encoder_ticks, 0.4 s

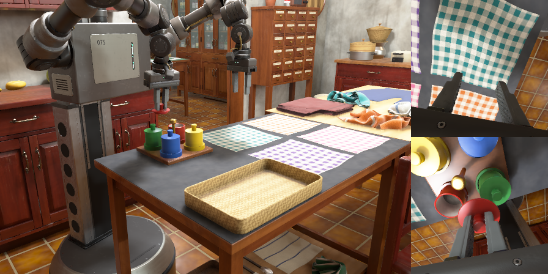R joints 120 3 -107 120 -56 26 -133, 356 -11 158, -15 4 -99, -31 -95 1, 17. L joints 127 36 -125 112 -68 23 59, 494 291 181, 0 0 -100, -98 21 0, 50. Torso joints 642. Base. Camera 1182 -866 418, -57 76 -30, 80 59 -1
3411,2086,835,3408,1415,2339,535,17,3498,2461,622,3323,1269,2309,2716,50,642,0,0,2048

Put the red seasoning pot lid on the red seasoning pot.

3376,1988,824,3283,1415,2340,512,1,3498,2459,623,3321,1269,2310,2717,50,642,0,0,2048
